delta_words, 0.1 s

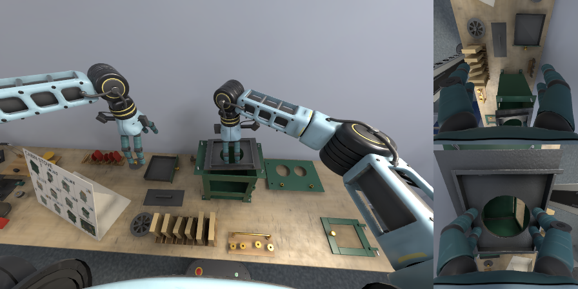R 56 460 351, 10 99 -11, -6 -11 -99, 87, tips 19 -53 132, 19 51 133, -19 51 133, -19 -53 132. L -245 402 335, 0 100 0, 6 0 100, 112, tips 19 66 131, 19 -66 131, -19 -66 131, -19 66 131. Base. Camera 788, 0 77 64, 100 0 0

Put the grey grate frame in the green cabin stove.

R up 4 tipaway 0 open 24t501464483i500547475m500547475r500455475 L right 1 near 2 B500500500
